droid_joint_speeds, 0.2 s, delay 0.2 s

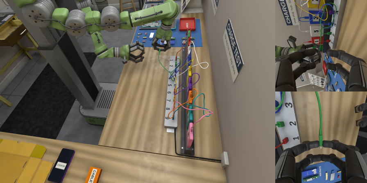R joints -16 58 16 20 131 138 -36, 619 -23 113, -24 0 -97, -97 0 24, 2, tips 19 -9 130, 18 9 131, -18 5 128, -18 -5 129. L joints -59 -11 58 47 78 91 -129, 535 -96 141, 94 27 -23, -24 1 -97, 24, tips 18 20 131, 18 -20 131, -18 -20 131, -18 20 130. Torso joints 680. Base. Camera 720 -849 756, -22 58 -78, 97 18 -14

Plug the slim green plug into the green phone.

[0.00, 0.01, -0.02, 0.00, 0.01, -0.01, 0.00, 1.00, 0.000, 0.000, 0.000, 0.000, 0.000, 0.000, 0.000, 0.000, 0.000, 0.000, 0.000, 0.000, 0.10, 0.13, -0.09, -0.09, 0.06, -0.14, 0.07, 0.81, 0.000, 0.000, 0.000, 0.000, 0.000, 0.000, 0.000, 0.000, 0.000, 0.000, 0.000, 0.000, 0.000, 0.000, 0.000, 0.00]
